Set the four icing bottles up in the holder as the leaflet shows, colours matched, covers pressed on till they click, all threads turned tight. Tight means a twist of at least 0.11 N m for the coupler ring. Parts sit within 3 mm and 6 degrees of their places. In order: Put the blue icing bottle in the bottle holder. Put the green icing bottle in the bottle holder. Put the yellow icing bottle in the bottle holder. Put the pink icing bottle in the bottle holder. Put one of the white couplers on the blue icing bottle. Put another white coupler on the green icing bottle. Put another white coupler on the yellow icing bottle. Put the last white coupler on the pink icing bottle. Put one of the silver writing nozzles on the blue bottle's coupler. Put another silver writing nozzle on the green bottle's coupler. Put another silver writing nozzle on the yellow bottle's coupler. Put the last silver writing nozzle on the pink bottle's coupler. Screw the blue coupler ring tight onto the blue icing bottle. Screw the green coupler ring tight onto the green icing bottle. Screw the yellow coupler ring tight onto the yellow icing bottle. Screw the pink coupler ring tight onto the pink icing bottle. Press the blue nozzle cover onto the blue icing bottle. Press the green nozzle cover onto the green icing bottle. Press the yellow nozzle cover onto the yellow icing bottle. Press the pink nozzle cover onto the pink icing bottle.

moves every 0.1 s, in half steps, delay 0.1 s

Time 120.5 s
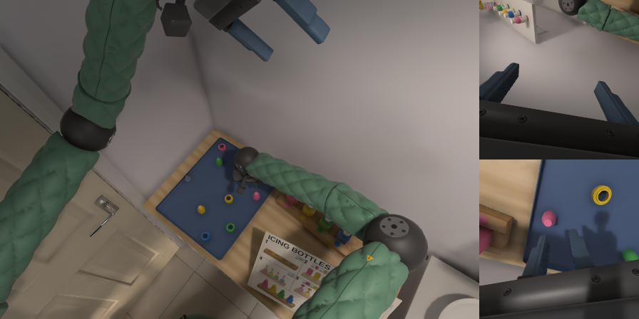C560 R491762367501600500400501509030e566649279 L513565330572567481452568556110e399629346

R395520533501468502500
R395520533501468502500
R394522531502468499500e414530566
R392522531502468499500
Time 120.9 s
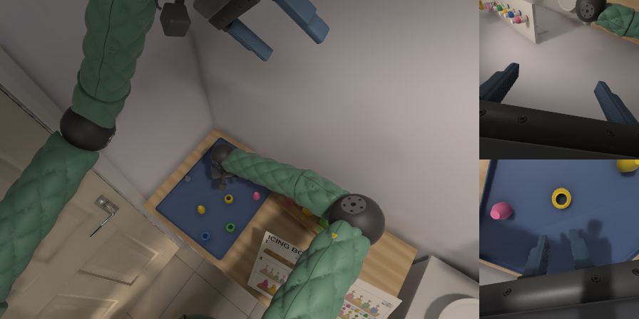C560 R469767374500600499401500486030e552654293 L513565330572567481452568556110e400629346

R393520533502468499500
R393522533500468500500
R395522533500470500500
R396522532500470500500
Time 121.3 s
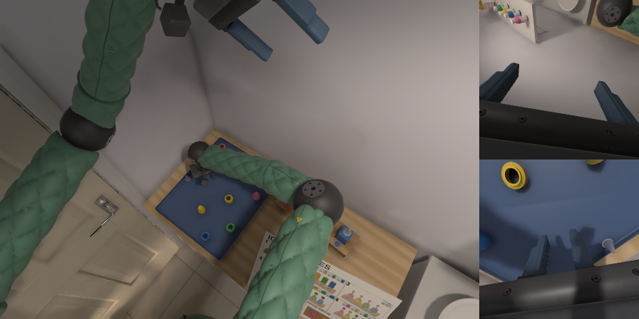C560 R447773381500600500407500464030e534659305 L513565330572567481452568556110e400629346

R400518530502470499500
R410516527502472499500
R424514521502478499500
R446508515501484502500
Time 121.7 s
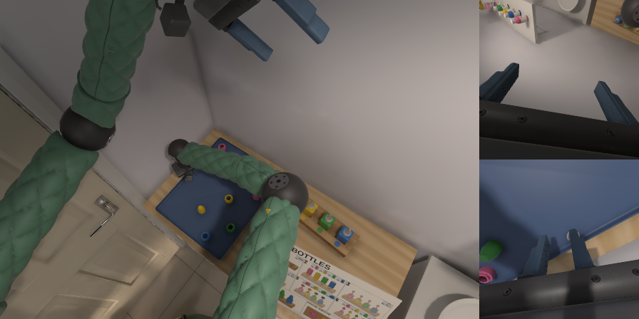C560 R428777388501600500416500445030e516664313 L513565330572567481452568556110e400628345

R465504509501490502500
R484502504
hold
hold
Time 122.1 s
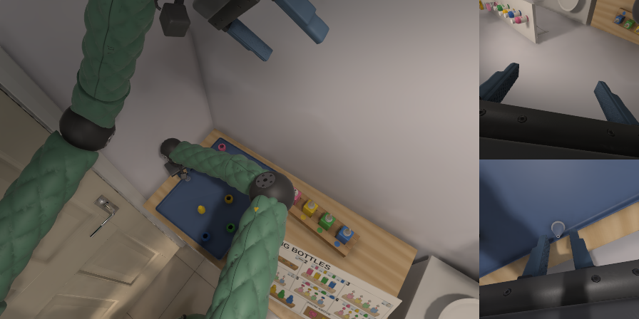C560 R422779390500600500420500440030e508667315 L513565330572567481452568556110e400628345

hold
hold
hold
R499510498
R499526498
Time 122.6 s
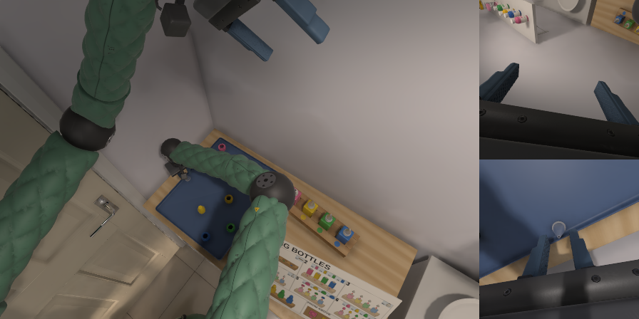C560 R422779390500600500420500441030e508667315 L513565330572567481452568556110e400628345

R499540498
R497540499
R497532499e472532500
R497524497e475524501
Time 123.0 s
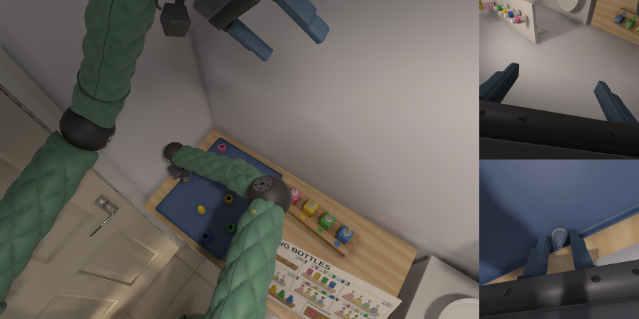C560 R422787390500600500420500441030e506672315 L513565330572567481452568556110e400628345

R497508499
R499502496
hold
R499496498500500500470
hold
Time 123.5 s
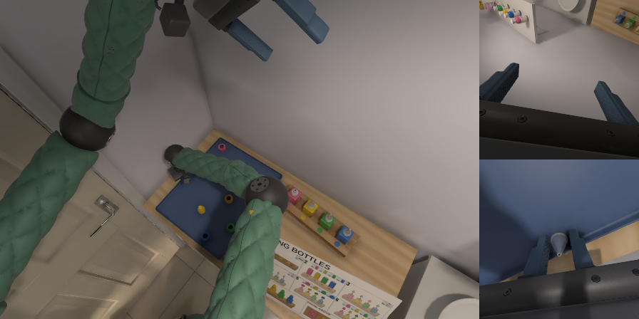C560 R422790389500600500420500441030e505673315 L513565330572567481452568556110e400628345

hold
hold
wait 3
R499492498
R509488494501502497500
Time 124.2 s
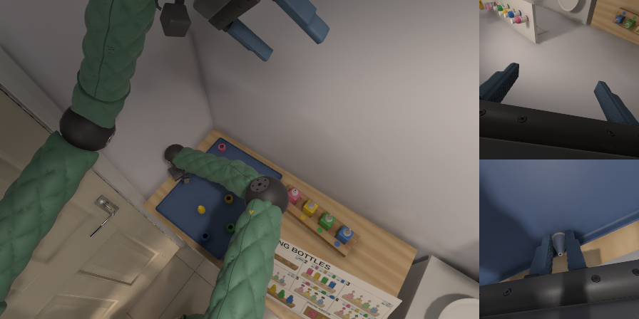C560 R422790390500600500420500441018e505673315 L513565330572567481452568556110e400628345

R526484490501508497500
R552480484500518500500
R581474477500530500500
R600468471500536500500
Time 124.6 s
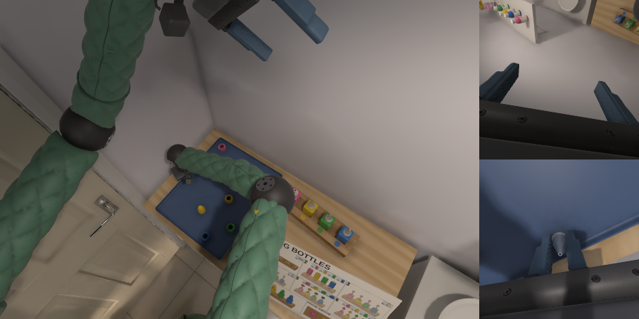C560 R428787388501600500416501446019e511670313 L513565330572567481452568556110e400628345

R606464469500536500500
R606464469498536501500
R606466469498536501500
R606466469500538500500
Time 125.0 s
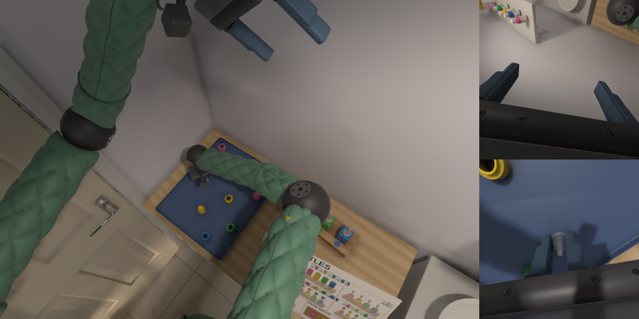C560 R449781382500600500405500469018e530664306 L514565329572567481452568556110e400628345

R604464470500538500500e572480455
R606464469499538498500
R607464471499538498500
R608464469500538500500
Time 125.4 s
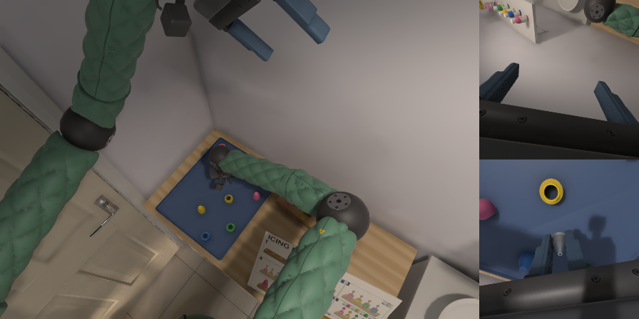C560 R472774377500600501400500496018e548658295 L513565330572567481452568556110e400628346

R604466470498536501500
R606464469498536501500e556484446
R604464470500538500500
R602464471500538500500
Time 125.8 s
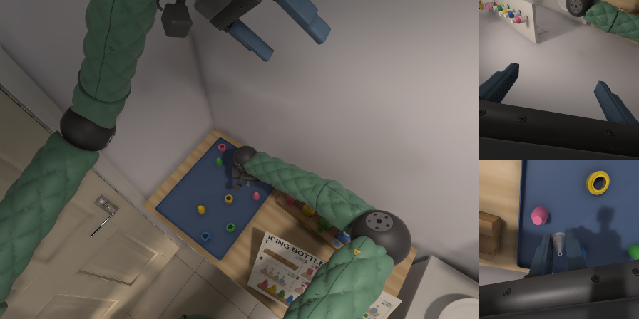C560 R495767370500600500403500523018e564653281 L514565329572567481452568556110e399629346

R606466469499538498500
R601466471499536498500
R590468473500534500500e531490458
R571476479500534500500
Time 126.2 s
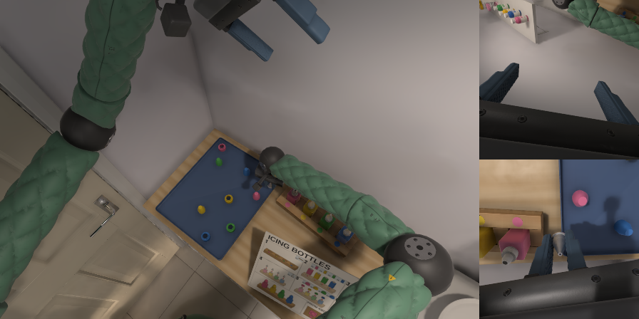C560 R517760365500600500412500548018e576649267 L513565330572567481452568556110e399629346

R554480485500536500500
R544488485499528498500
R550488485499516498500
R548494486
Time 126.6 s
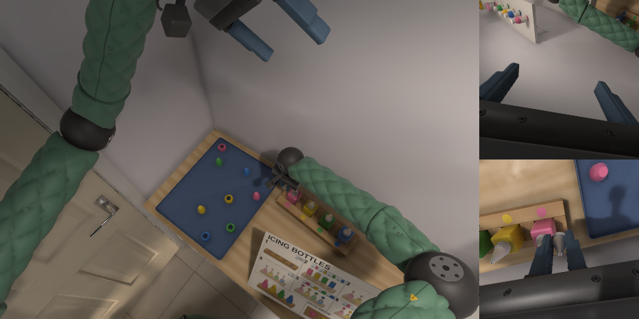C560 R530757361500600500426500567018e581646259 L513565330572567481452568556110e399629346

R536502488
R519506493
hold
R497498499
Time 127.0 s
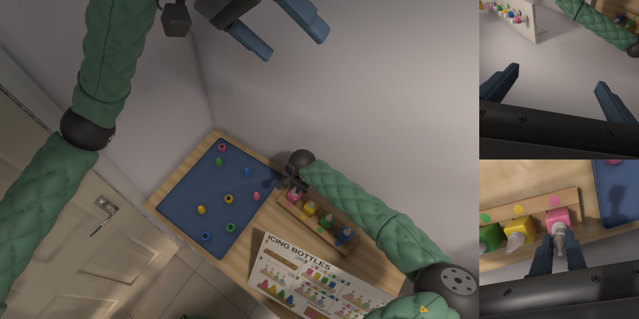C560 R538758359500600500428500569018e584646254 L514565329572567481452568556110e399629346

hold
hold
R497506497
R497516497
